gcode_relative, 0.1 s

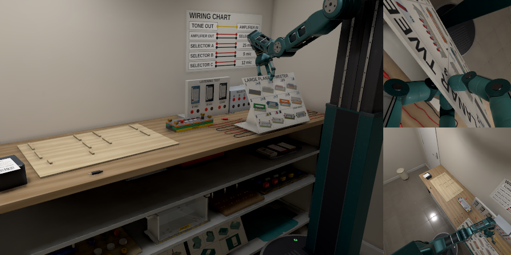R -50 -487 255, -4 46 -89, 82 52 23, 0, tips 0 -7 147, 9 5 148, -6 3 146. Base. Camera 1184 828 503, -47 -83 -29, -87 49 2

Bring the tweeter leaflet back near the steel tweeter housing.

G91 G1 X0.0 Y0.0 Z7.8 A0.0 B0.0 C0.0 S9.0
M100 (index) -1.0 -0.5 -1.0
M100 (middle) 1.0 0.0 -0.5
